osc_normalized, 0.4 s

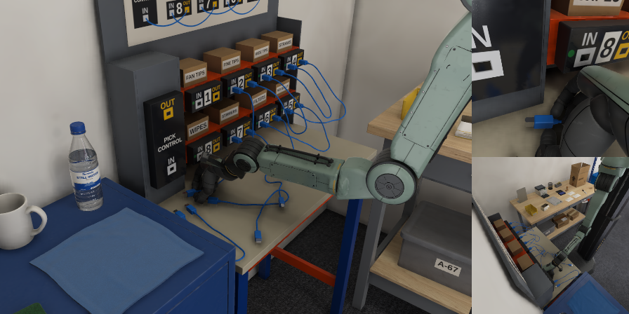R 666 167 -2, 28 41 -87, 83 -55 1, 11, tips 23 36 128, 23 78 130, 8 52 90, -13 48 80. Base. Camera -176 830 714, 63 -61 -48, -69 -72 2

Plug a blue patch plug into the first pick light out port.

[0.005, -0.051, 0.006, 0.000, 0.000, 0.000, 0.94, 0.008, 0.039, -0.001, 0.007, -0.048, -0.001, 0.000, 0.000, 0.000, 0.000, 0.000, 0.000, -0.001, 0.000, 0.001]
